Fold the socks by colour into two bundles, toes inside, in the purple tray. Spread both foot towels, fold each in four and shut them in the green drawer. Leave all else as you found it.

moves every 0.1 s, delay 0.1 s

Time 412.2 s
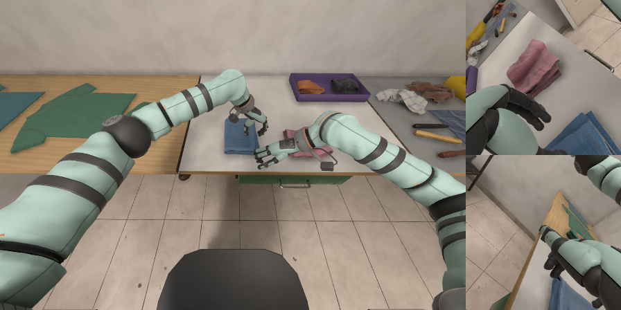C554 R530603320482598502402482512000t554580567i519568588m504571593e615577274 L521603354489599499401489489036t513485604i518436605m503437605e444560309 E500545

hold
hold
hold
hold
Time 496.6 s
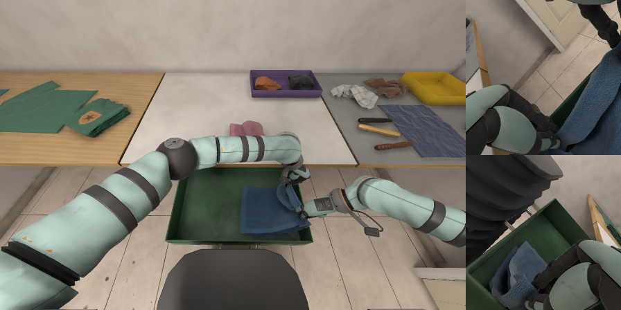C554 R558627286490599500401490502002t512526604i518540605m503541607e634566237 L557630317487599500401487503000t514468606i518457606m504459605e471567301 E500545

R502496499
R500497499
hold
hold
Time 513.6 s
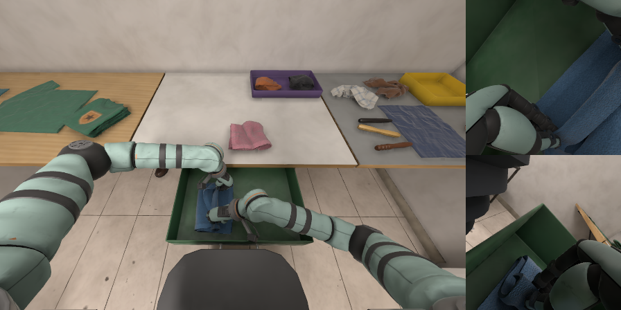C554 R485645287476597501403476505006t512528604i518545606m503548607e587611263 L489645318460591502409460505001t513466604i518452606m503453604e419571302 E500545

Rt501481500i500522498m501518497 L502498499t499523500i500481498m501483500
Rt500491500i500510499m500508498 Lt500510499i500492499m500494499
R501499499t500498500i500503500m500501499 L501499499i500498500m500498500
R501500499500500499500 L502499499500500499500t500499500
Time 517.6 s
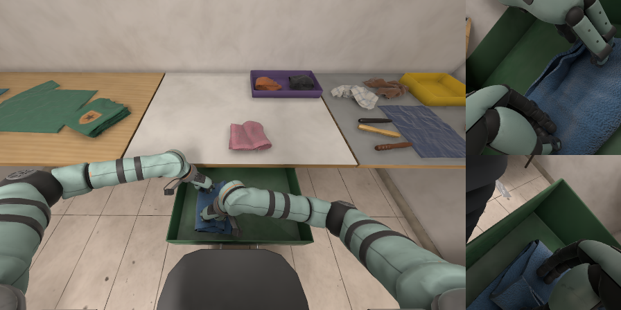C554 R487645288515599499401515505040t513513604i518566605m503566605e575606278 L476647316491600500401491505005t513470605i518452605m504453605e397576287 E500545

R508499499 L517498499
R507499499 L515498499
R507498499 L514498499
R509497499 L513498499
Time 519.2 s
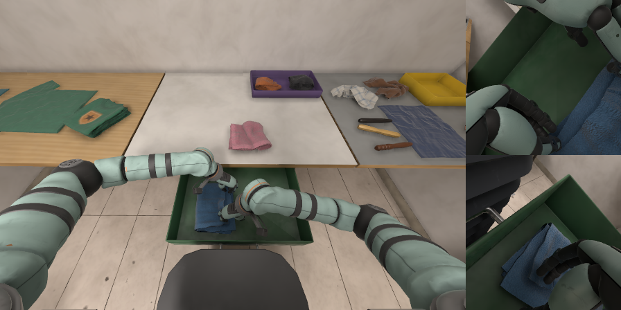C554 R504643288516599499401516505040t513513604i518566605m503566605e591603274 L498645316491600500401491505005t513470605i518452605m504453605e412580295 E500545

R508497499 L510497499
R507498499 L508497499
hold
R501499499 L501498499
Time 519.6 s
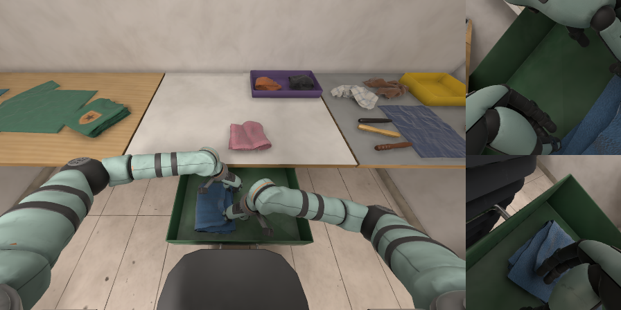C554 R506643288516599499401516505040t513513604i518566605m503566605e593602273 L501644316491600500401491505005t513470605i518452605m504453605e415580297 E500545

hold
hold
R496498502 L494499502500500499500
R492498505 L488499504
R489499507 L484499505500500499500
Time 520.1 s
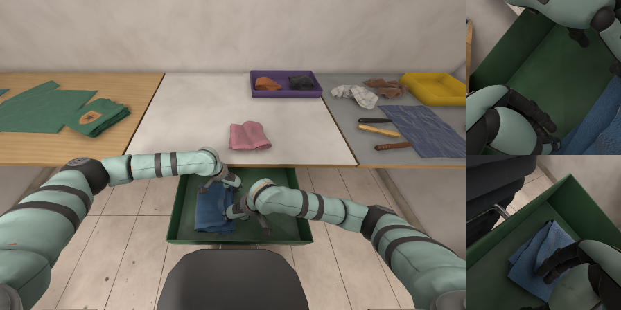C554 R505643289516599499401516505040t513513604i518566605m503566605e591602275 L499644317492600500400492505005t513470605i518452605m504453605e413580296 E500545

R489499507 L482499506500500498500
R490498506 L484499505
R492499504 L487499504500500498500
R495502502 L491502502500500498500
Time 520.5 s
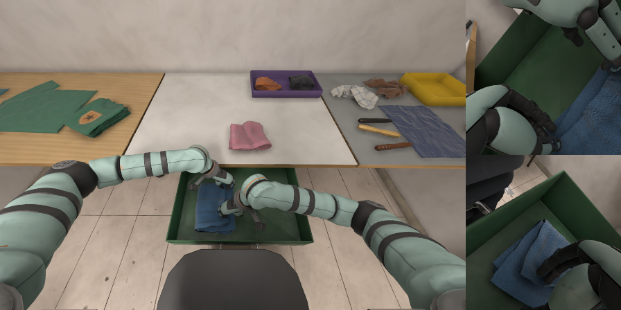C554 R501643292516599499401516505040t513513604i518566605m503566605e587602277 L493644319495600500400495505005t513470605i518452605m504453605e408579293 E500545

R496504501 L494505501500500498500
R497507500 L495508500500500498500
R498510499 L496510499500500497500
R499509500 L497508499
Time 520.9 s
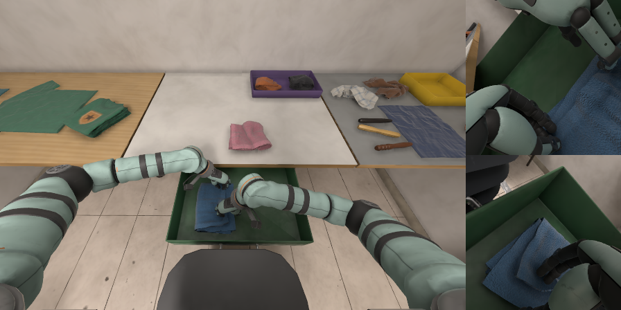C554 R499646293516599499401516505040t513513604i518566605m503566605e586604276 L490648320498600500400498505005t513470605i518452605m504453605e406582291 E500545

R499506499 L498506499500500499500
R500503497
R500500496
R501499494 L500499499
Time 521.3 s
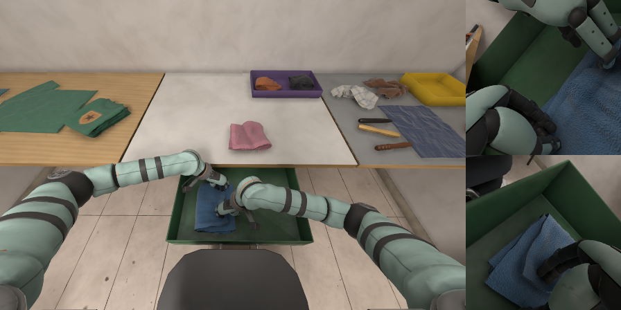C554 R499649292516599499401516505040t513513604i518566605m503566605e585605275 L489650320500600500400500505004t513469604i518452605m504453605e406583290 E500545

R501499492 Lm500499500
R501499490
R502499489
R502499490
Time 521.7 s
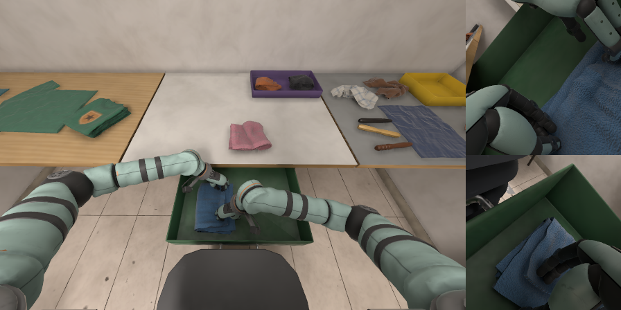C554 R499649289516599499401516505040t513513604i518566605m503566605e586605274 L489650320500600500400500505004t513469604i518452605m504452605e406583290 E500545

R502499491
R502499493i500499500 Lt499500500
R502498495
R503496497500500501500m500499500 L501496499m500499501
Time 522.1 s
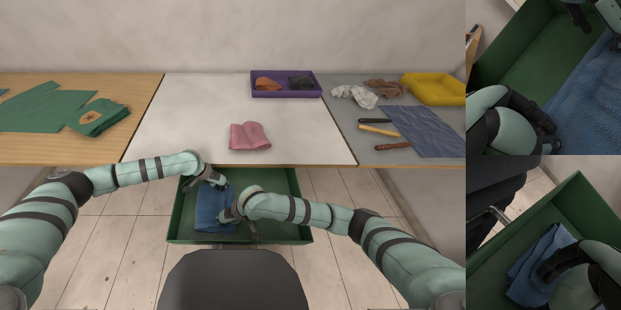C554 R500649286516599499401516505040t513513604i518565605m503566605e587606272 L489650320500600500400500505004t513469604i518452605m504452605e406583290 E500545

R505492499 L502492499
R507488501500500501500 L502487499
R508484501500500502500 L502484498m500501500
R508484501m500501500e509495500 L502485498
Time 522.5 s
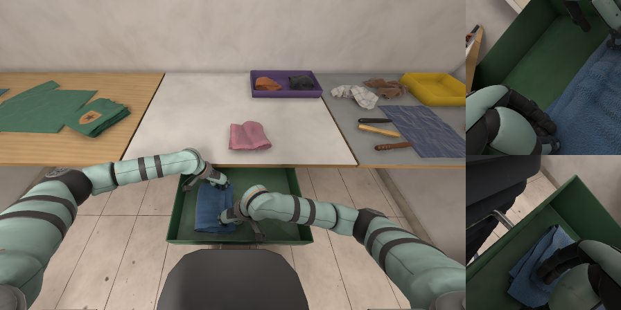C554 R502645286514599499401514505040t513513604i518565605m503565605e591604273 L490646320500600500400500505005t512469604i518452605m504451606e405581291 E500545

R506486500500500501500e506497500 L502487498t501500500
R503492500500500501500e504497501 L502491499
R501497500 L501496499
hold
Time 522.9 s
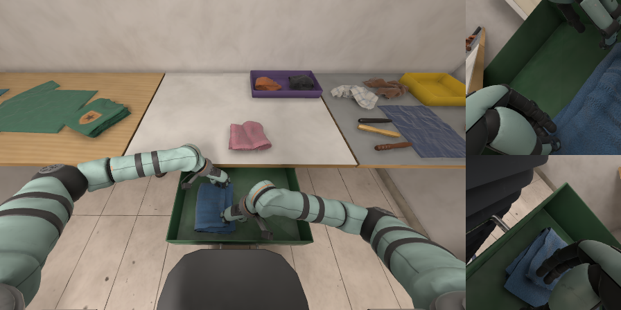C554 R504641286512599499401512505040t513513604i518565605m503566605e593603273 L490642320500600500400500505004t513469604i518452605m504452606e405579292 E500545

hold
R509489503t500497500i500504500m500503500 L499490497t500503500i500498500m500497500
R518478507t500495500i500506500m500505500 L498481496500500499500t500508500i500492500m500492500
R524472510500499500500m500505500 L497476495t500514500i500487500m500486500
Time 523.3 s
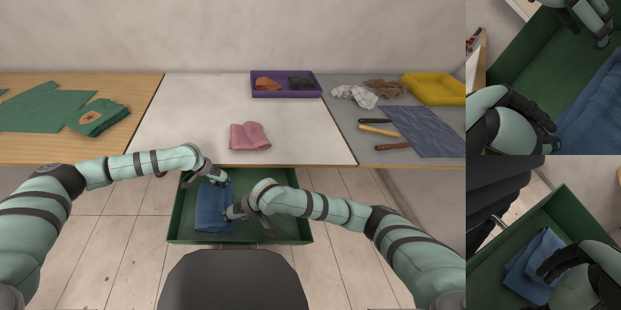C554 R508636288512599499401512505044t513511604i518568605m503568605e597599274 L490638319501600500400501505009t513471604i518450605m504450605e403577292 E500545

R527469511 L496472495500500499500t500517500i500483500m500484500
R529467512 L495470495t500517500i500483500m500483500
R529466514 L496470494500500499500e490480502
R527467515500499500500 L496471494
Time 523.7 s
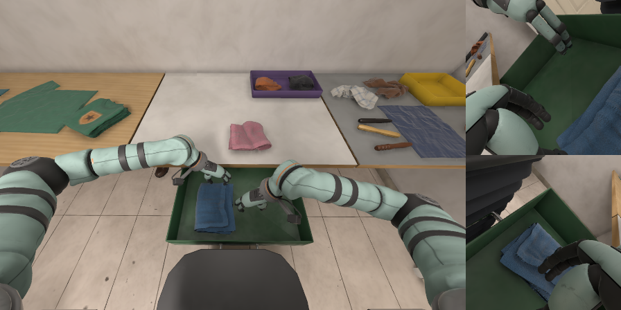C554 R521622294512599499401512504050t513508604i518571605m503571605e608586277 L488626317502600500400502505046t513490605i518431606m503431606e398569292 E500545

R524469515 L496472494500501499500
R518473516e512477502 L497475496500501498500
R513477518e506483504 L499479497
R507481521501500499500 L500482499500500499500
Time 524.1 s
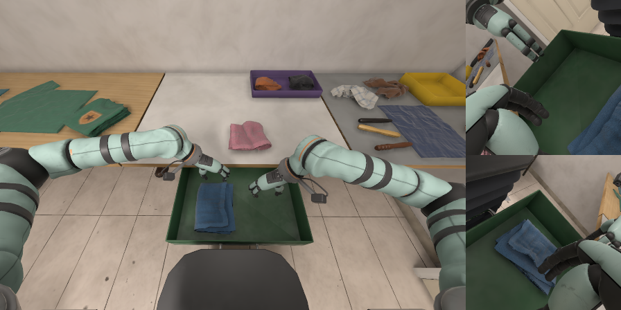C554 R529610301512599499401512503050t513508604i518571605m503571605e615575278 L487615315504600500400504506051t513492605i518429605m503429606e395562292 E500545

R503484524 L501484502501500498500
R502486529502500499500 L503485505501499498500
R501486534503500499500 L505486506502499498500
R500486537503499499500 L506487508503500497500
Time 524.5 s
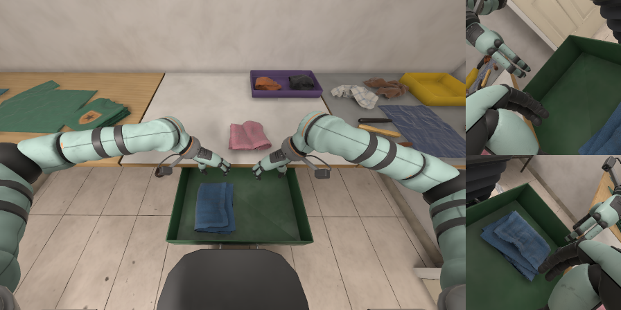C554 R531604314513599502401513503050t513508604i518571605m503571605e612570283 L488609317507600502400506505051t513492605i518429605m503429606e395560292 E500545

R500487539504499499500 L507487510503500497500
R499488541505500499500 L508488511504499497500
R499490542505500499500e481499516 L508489512504499497500
R499491541505500499500 L508491513504499498500
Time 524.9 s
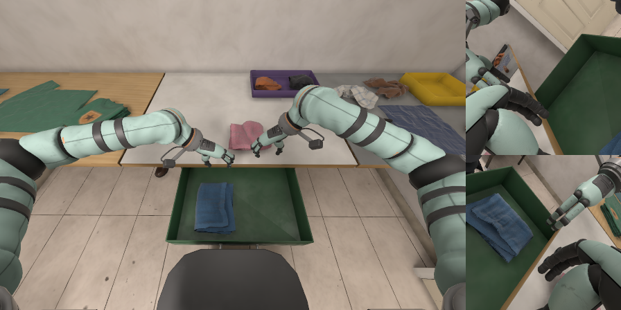C554 R530599333514599507401514503050t513508604i518571605m503571605e605567291 L492604323511599508401511505051t513492605i518429605m503429606e397559294 E500545

R499492539505500499500 L509492514504499498500
R499494536505499499500 L509494514505499497500
R498497534505499499500 L508496514505499497500
R495500531505500499500 L509498515504499498500
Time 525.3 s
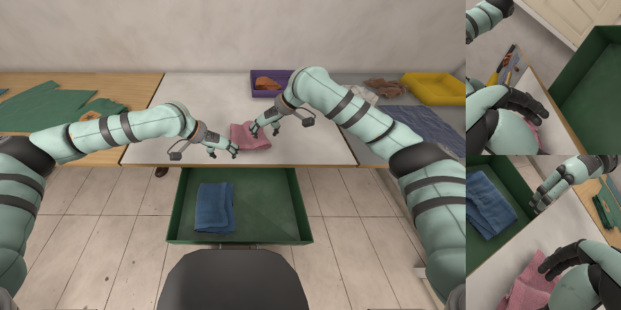C554 R530597350515598513401515503050t513508604i518571605m503571605e597566297 L496602330515598514401514504051t513492605i518429605m503429606e400560296 E500545

R491503528505500498500 L509500517504499498500
R485506527505499498500 L510503519504498498500
R480509526505499498500 L510505521504498498500
R476511524505499498500 L510505523505499497500
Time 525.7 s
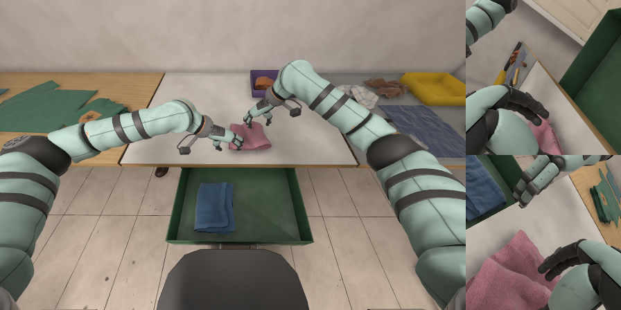C554 R524600363517597519402517502050t513508604i518571605m503571605e585566302 L500604339517597519401517503051t513492605i518429605m503429606e406563298 E500545

R474512523506499498500 L511505523505499497500
R474513521506499498500 L511505522505498498500
R474512520505498499500 L510505521504498499500
R477510518504499499500 L509505518504499499500
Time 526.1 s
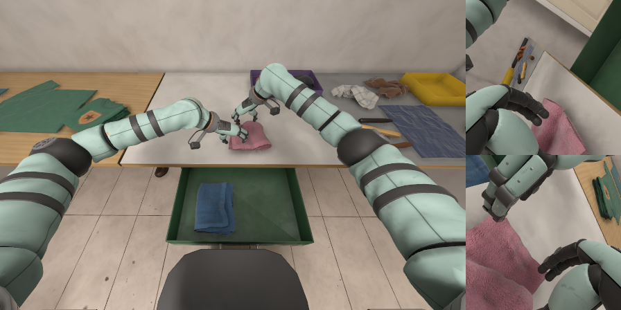C554 R513606374519595526402519501050t513508604i518571605m503571605e570566306 L505607349520595526402520502051t513492605i518429605m503429606e413567301 E500545

R481508515504499499500 L508503515504499498500
R489504507 L504501508
hold
R500499498 L501498499
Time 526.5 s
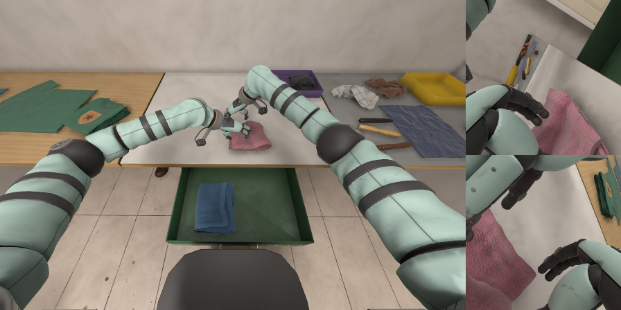C555 R508608378520594529402520501050t513508604i518571605m503571605e562565307 L507608354521593529402521502051t513492605i518429605m503429606e416569301 E500545

hold
R500500498 L500499499
R498504498 L498504498
R496509498501501499500 L497509498500500501500
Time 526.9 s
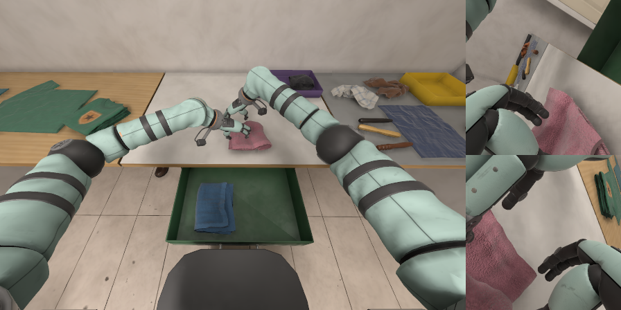C554 R508609378520594529402520501050t513508604i518571605m503571605e561565307 L507609354521593529402521502051t513492605i518429605m503429606e416570301 E500545

R495511498 L497511498
R497511498 L498511498
R498510497 L499510499
R500508498 L500508499
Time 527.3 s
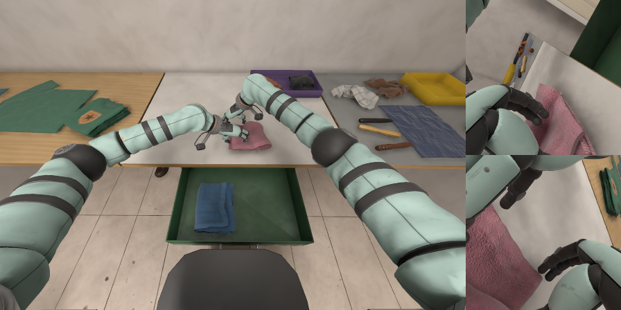C554 R506615378521593529402521502050t513508604i518571605m503571605e559567306 L506615354520594529402521502051t513492605i518429605m503429606e416573300 E500545

R501507498 L500507499
R501506498 L500506499
R501505498 L500506499
R500505498 L500505499
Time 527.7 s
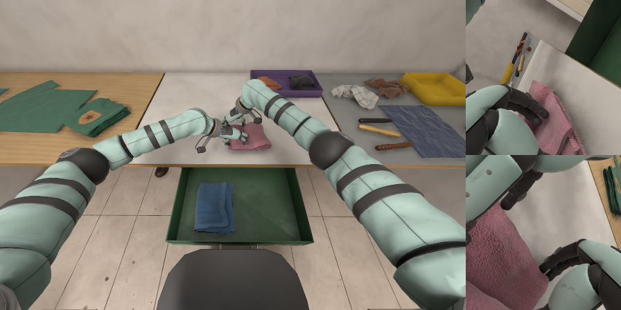C554 R506618378521593529402521502050t513508604i518571605m503571605e558569305 L506618354520594529402521502051t513492605i518429605m503429606e417575299 E500545

R500504498 L501504498
R501503498 L501504498
R501502499
R501501499
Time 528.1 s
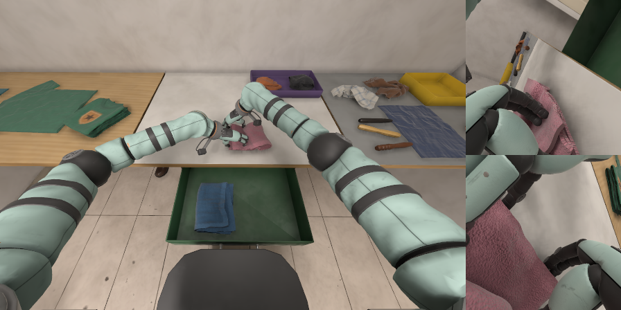C554 R506620378521593530402521502051t512507604i518571605m503571605e557569306 L506620354520594529402521502051t512492604i518429605m503429606e417576299 E500545

Rt501500501
Lt501501500
hold
Ri500499500m500499500 Lt501500500m500501500
Rt501504500i500495500m500495500 Lt501495500i500505500m500505500
R503500499t501503500
R504500499i500495501m500495500 L502500499t501495500m500505500
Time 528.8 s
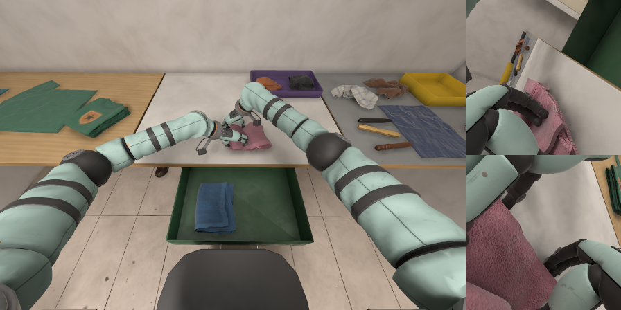C554 R506620378521593530402521502048t512507605i517568605m503569605e557569306 L506620354520594529402521502047t512490604i517430605m504431606e417576299 E500545

R503500499500500500500t501503500i500495500m500495500 L503500499t501496500i500505500m500506500
R503500499t501504500i500495500m500495500 L503500499t500496500i500505500m500506500
R503500499i500494500m500495500 L503499499500500499500t500496500i500505500m500506500
R504501499500500500500t501505500i500495500m500495500 Li500505500m500506500
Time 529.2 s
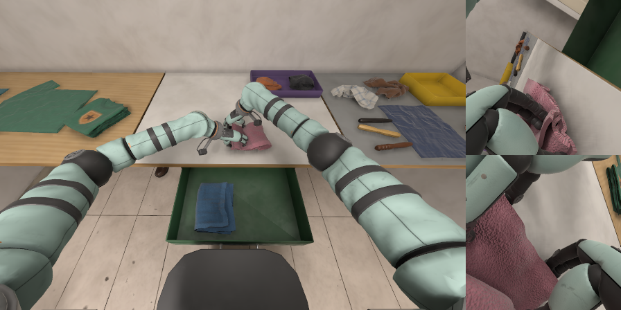C554 R507620379521593530402522502040t512510605i517562605m503563605e558569306 L507620354521593529402521502037t512486604i517435606m504437606e418576300 E500545

R504501499i500495500m500495500 L502500500t500496500i500505499m500506499
R504500498t500505500i500494500m500495500 L503500500i501506500m500506499
R504500499500500500500t500505500i500495500m500494500 Lt501496500m500506499
R504501499t501505500i500494500m500494500 L502500499t501496500i500504500m500506500
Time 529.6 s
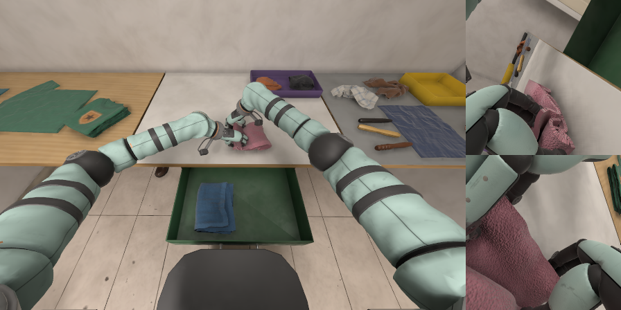C554 R508620378522593530403522502030t512514605i517556606m503558606e558570306 L508620354521593529402522502029t512483604i517439605m504442605e419577300 E500545

R503501499500500499500t501505500i500494500m500494500 L503500499500500499500t501496500i500506500m500505500
R504501499t501506500i500494500m500494500 Lt500496500i500506500m500506500
R504501499t501506500i500493500m500494500 L502500499t500495500i500506500m500506499
R505501499t501507500i500493499m500493499 L503500499t500494500i500507499m500507499
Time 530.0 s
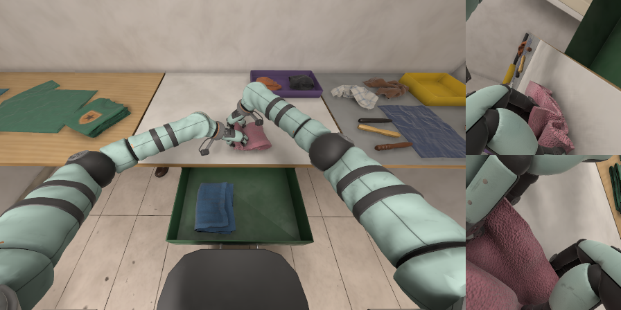C554 R509620378523593530403524502022t512516605i518551606m503552606e559570306 L509620354522593529403523502024t512481605i517443606m503446606e419577300 E500545

R505501499499500500500t501502500i500492499m500493499 L503500500500500500500i500508499m500507499
R505501500i500492499m500493499 L503500500t501498499i500508499m500507499
R504502500500500500500i500493499m500494500 L503501499i500502499m500507499
R504502499i500493498m500493499 Lm500508499
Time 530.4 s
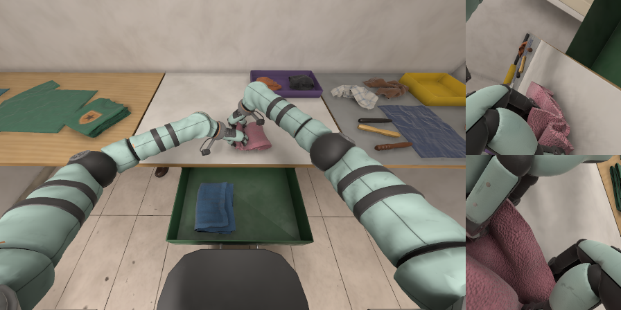C554 R509620379523593529403524502017t512516605i518545606m503546606e559570306 L510620354523593529403523502020t511482605i517447606m503451606e420577300 E500545

R505501499i500493498m500493499 L502501499500500500500m500508499
R505501500500500500500t502515498i499492497m501495498 L503501499t502486498i500508498m501505497
Rt503532491i497483492m501491495 Lt504471491i500517494m501509494
R504501500t506545480i496474484m502487491 Lt506458481i499525488m501514491
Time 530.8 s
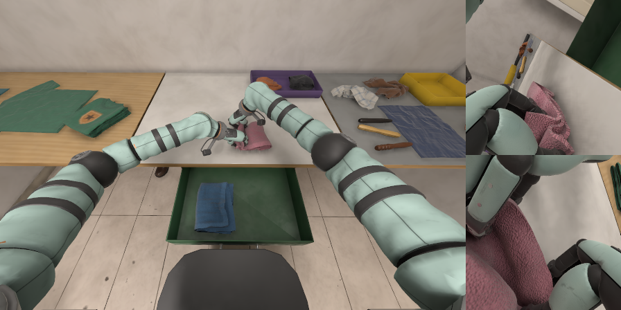C554 R510620378524593529403524502013t512516605i518541605m503542606e560570306 L511620354523593529403524502017t511481605i517450605m503453606e421577300 E500545

R503501499500500500500t506546477i496473482m501485490 L501501499t507459479i499525487m501516491
Rt507545477i495474482m502485491
Ri495474482m502484491 L500501499499500500500
Rt507545477 Lt507462479i499524487m500517491
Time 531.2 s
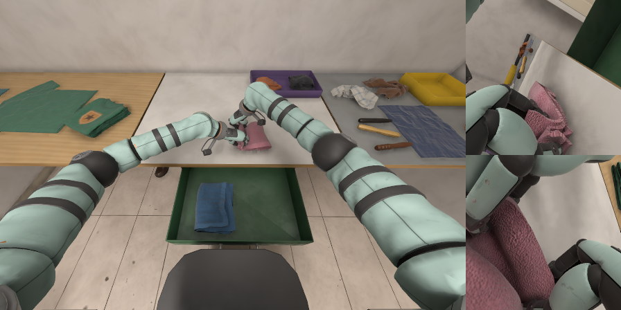C554 R510620378524592530403525502008t511520605i518539604m504542606e560570306 L511620354523593529403524502009t511475604i517453604m504453606e421577300 E500545

Ri495474482m502483490 L500502499t507462479i499525487m500518491
R503499500t507546476m502482489 L501499499t507461479
R504495500 L502495499500499501500i499526486m501518491
R504491500500500501500 L502492499t507460478i498526485m501519490
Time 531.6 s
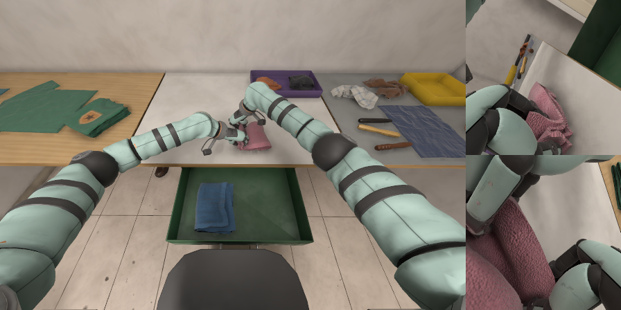C554 R511619378524592529403525502007t511520605i518539604m503541606e561570306 L511619354523593529403524502009t511475604i517454605m504454606e421577300 E500545

R504487499500500502500 L503488499500500502500t507459477i498526485
R504485498 L503486498i498526485m501520489
R504485498500500502500 L503485498500500501500i498526485
R504486498 L503486498500500501500
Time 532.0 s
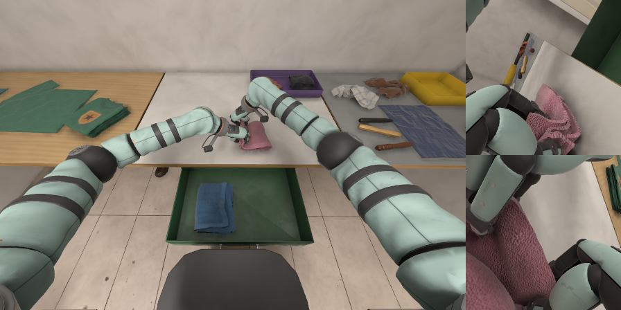C555 R512615378522593529403523502007t511520605i518539604m503541606e564568305 L512615354521593529402522502008t511476604i518455605m503455607e421573301 E500545

R504487499500500501500 L503488498t508457477i498526485
R502491499t507546476 L502492499500500501500
L501495499t508457476i498526484m502520489
Lt508456476i498527484
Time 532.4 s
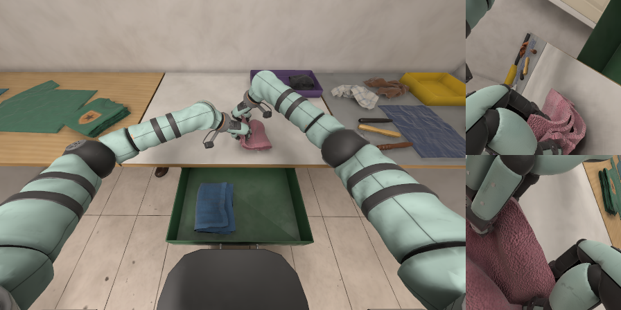C554 R513611378521593529402521502007t511520605i518539604m503541606e565567306 L513611354520594529402521502008t511476605i517456605m503455607e421571303 E500545

hold
Lt508456475m502520488
R501494498500500501500 L500495498500500501500t508455475i497528484m502520488
R502488498 L501489498e501490504
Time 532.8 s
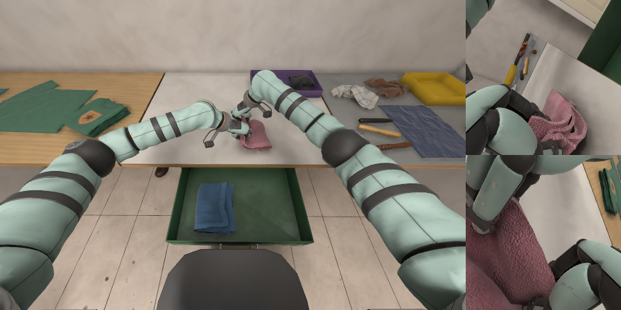C555 R513610378520593529402521502007t511520605i518539604m503542606e566567306 L513610354520594529402520502008t511477605i518456605m503456607e421570303 E500545

R502484498500500502500 L502484498500500502500m502521488
R502481498500500503500 L501480498500500503500t508454474
R502479498 L501479497500500503500t508453474i497527483
R502478498500500502500 L502479497500500502500
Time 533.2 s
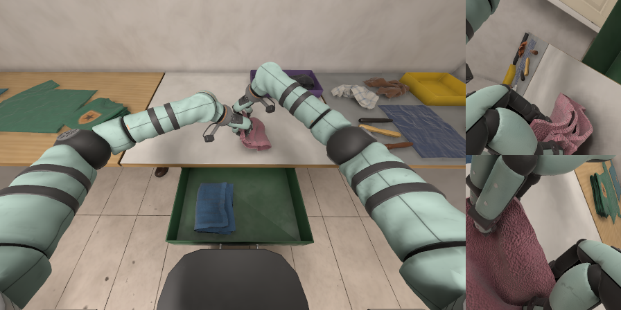C555 R513603378518594529402518502007t511521605i518539604m503542607e568565306 L513602354517594529401517502008t511478605i518458605m503457608e421563305 E500545

R502478498500500503500 L502479497500500502500i497527483
R502479498500500503500 L502479497500499503500
R503479497 L503479497
R505479497500500502500 L504480497500500502500
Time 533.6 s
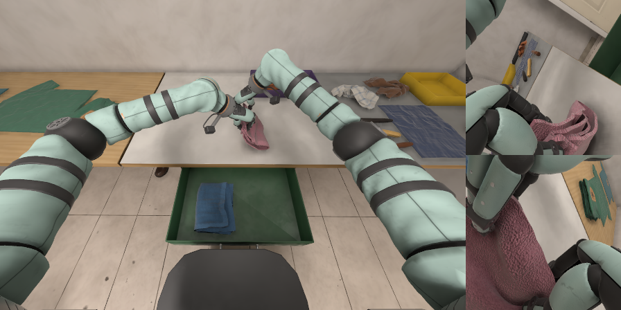C555 R514594377515594529401515502007t511521605i518539604m503542607e571562307 L514594353513595529401514501008t511478605i518458605m503457608e422557306 E500545

R505479496499500503500 L505479495499500502500
R507479495498500502500 L506479494499500502500
R508479494498500502500 L508480494498500502500
R508481493498500502500 L509482493498500502500i497527483
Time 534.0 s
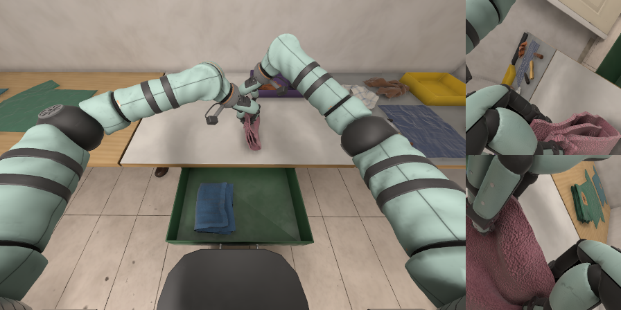C555 R517585375511595528401511502007t511521605i518539604m503542607e574558307 L517585351511596527401511501008t511478605i518458605m503457607e425551308 E500545

R509485493498500502500 L509485492498501502500
R510488492498500501500 L509488491498501502500
R511492490497500501500 L510492489497500502500
R511495487497500502500 L510496486497500501500
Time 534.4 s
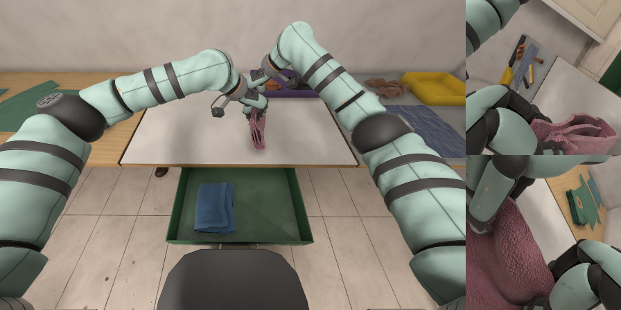C555 R521581372509596524400509502007t511521605i518539604m503542607e579557306 L521581348508597524400508502008t511479605i518458605m503458607e429546309 E500545

R512497483497501502500 L511497482497500501500
R513498479496500501500 L513498478497500501500
R515498475495500501500 L514498475496500501500
R515497473495500501500 L514498472496500501500
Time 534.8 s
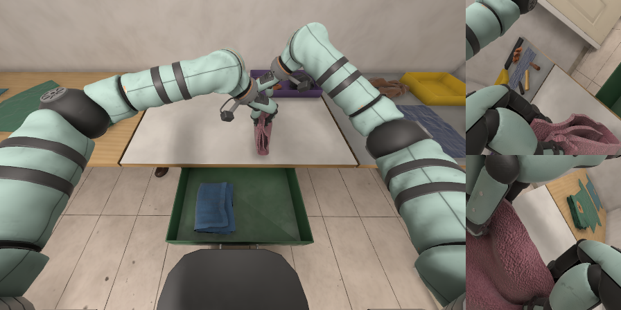C555 R526580363508598519400507502007t511521605i518539604m503542607e588559302 L527580339507598519400507501008t511479605i518458605m503458607e432544310 E500545

R515498472495500501500 L514498470496500501500
R515498471495500501500 L514498470495500501500
R515498471496500501500 L514498471496501501500
R514499473496500501500 L513499472496501501500
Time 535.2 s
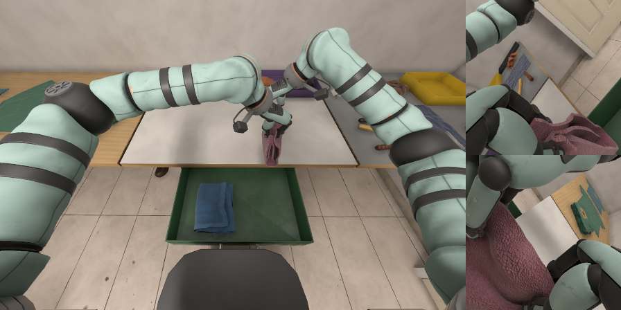C554 R533580351506599514400506502007t511521605i518539605m503542607e599560297 L533580327506599513400506502008t511479605i518458605m503458607e436542310 E500545

R513499474496500501500 L512500473496500501500
R512500476496500500500 L511500475497500501500
R511502476496500500500 L510502475497500500500
R511504476496500501500 L510504475497500500500
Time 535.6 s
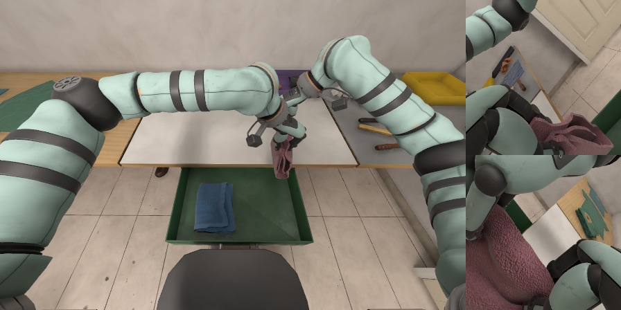C554 R538581340506599509400505502007t511521605i518539605m503542607e608560290 L538581316505600508400505502008t511479605i518458605m503458607e440541311 E500545

R511505476497500501500 L510506475497500501500
R510506477497500500500 L510507475497500501500
R510508477497500500500 L509507476497500500500
R510508478497500500500i495473482 L509508477497500500500
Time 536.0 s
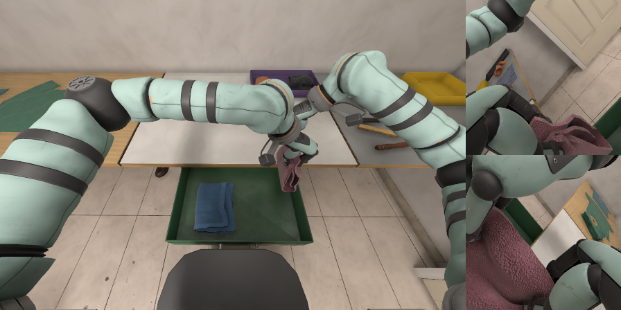C554 R543584329505600505400505502007t511521605i518540605m503542607e615562283 L543584305504600505400504502008t511479605i518458605m503458607e445541311 E500545

R509508479497500500500 L508509477
R508507480497500501500 L508508478498500500500
R508506482 L507507480497500500500
R507505484498500500500 L506506482
